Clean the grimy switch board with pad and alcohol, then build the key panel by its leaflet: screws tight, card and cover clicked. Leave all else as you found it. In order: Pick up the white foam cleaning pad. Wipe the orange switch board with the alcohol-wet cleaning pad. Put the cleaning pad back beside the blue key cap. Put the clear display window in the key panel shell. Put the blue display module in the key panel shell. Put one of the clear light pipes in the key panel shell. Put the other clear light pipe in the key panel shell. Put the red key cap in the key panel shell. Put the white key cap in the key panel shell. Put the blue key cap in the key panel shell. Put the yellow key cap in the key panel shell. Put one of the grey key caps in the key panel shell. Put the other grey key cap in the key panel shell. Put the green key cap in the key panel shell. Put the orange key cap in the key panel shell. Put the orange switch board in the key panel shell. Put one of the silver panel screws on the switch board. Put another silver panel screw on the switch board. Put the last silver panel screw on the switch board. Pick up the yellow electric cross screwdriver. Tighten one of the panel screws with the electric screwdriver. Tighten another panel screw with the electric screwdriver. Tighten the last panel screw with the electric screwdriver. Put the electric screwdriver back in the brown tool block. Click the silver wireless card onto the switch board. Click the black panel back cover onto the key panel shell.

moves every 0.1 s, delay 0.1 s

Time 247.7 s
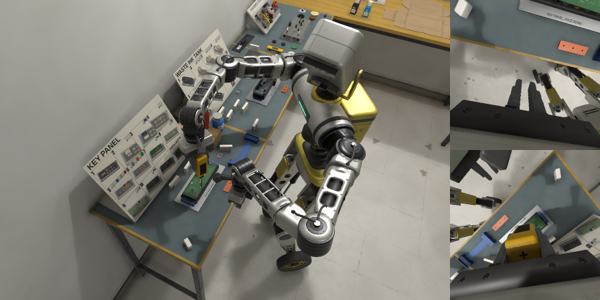C551 R484727417511598482416499446042e506677493 L519748390500600500545500589015e559680332

hold
hold
hold
hold
hold
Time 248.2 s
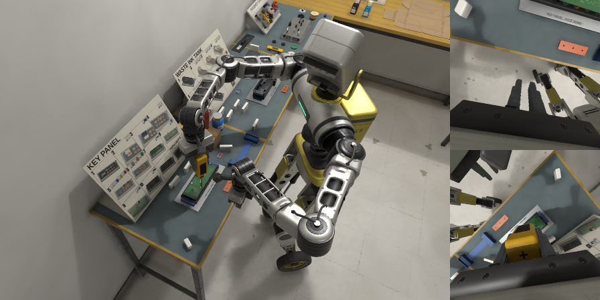C551 R484727417511598482416499446042e506677493 L519748390500600500545500589015e559680332

hold
hold
hold
hold
hold
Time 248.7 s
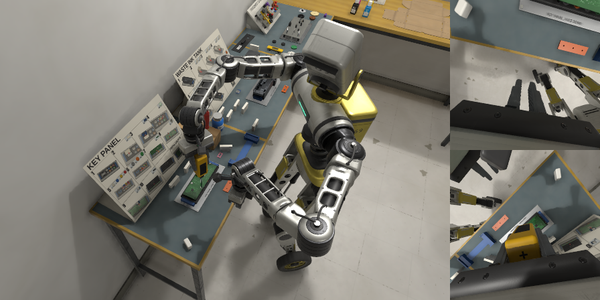C551 R484727417511598482416499446042e506677493 L519748390500600500545500589015e559680332

hold
hold
hold
hold
hold
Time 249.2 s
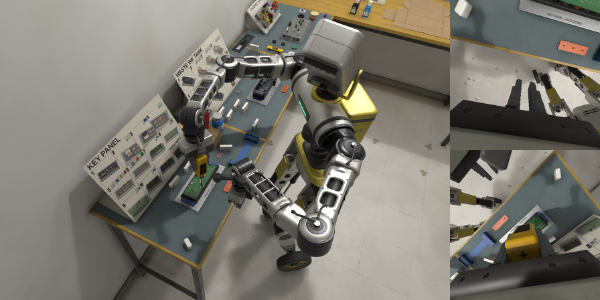C551 R484727417511598482416499446042e506677493 L519748390500600500545500589015e559680332

hold
R499507501
R499501501
R499494501
R500489501
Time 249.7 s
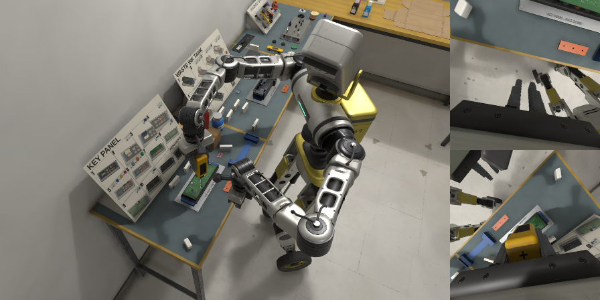C551 R483727417512598483416500446042e506677493 L519748390500600500545500589015e559680332

R501492500
R500500500
R500504500
hold
R500499500
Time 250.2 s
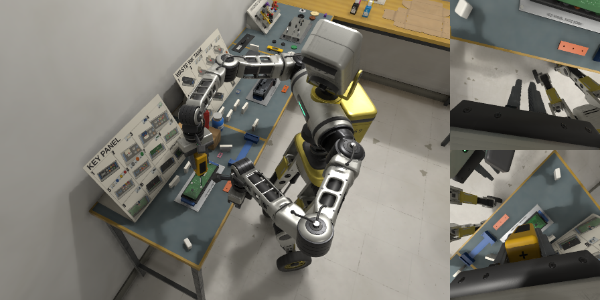C551 R483726417511598483416500446042e506676493 L519748390500600500545500589015e559680332

hold
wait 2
R500500500
R499501501
R499502501
R499503500
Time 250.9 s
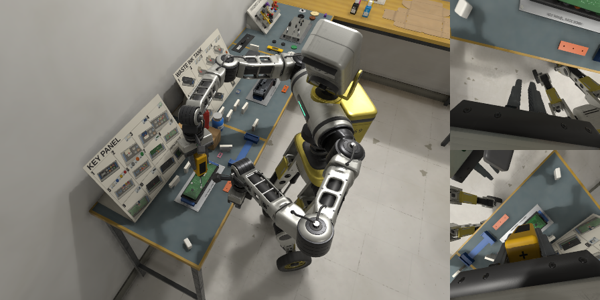C551 R483726417511598483416500446042e506676493 L519748390500600500545500589015e559680332

R500504500
R501504500
R500502500
hold
hold
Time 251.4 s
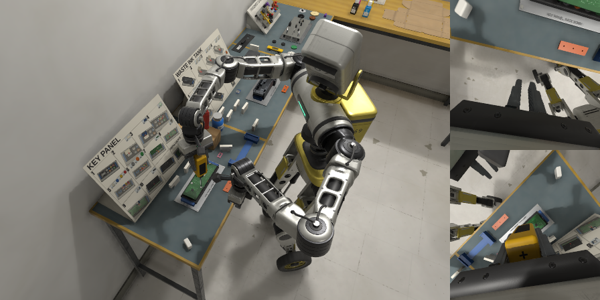C551 R483728417512598483416501446042e506677492 L519748390500600500545500589015e559680332

hold
R500504500
R500507500
hold
R500508500
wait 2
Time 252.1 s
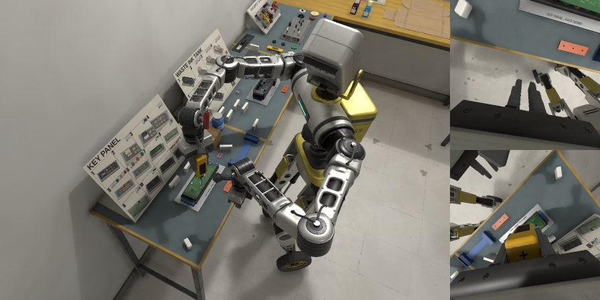C551 R483728417511598483417500445042e506677492 L519748390500600500545500589015e559680332

hold
hold
hold
R499509500
hold
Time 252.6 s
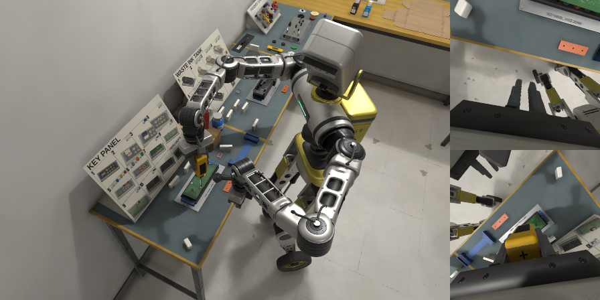C551 R483728417511598483417500445042e506677492 L519748390500600500545500589015e559680332

hold
hold
hold
R499510500
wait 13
R500511500
hold
hold
hold
hold
hold
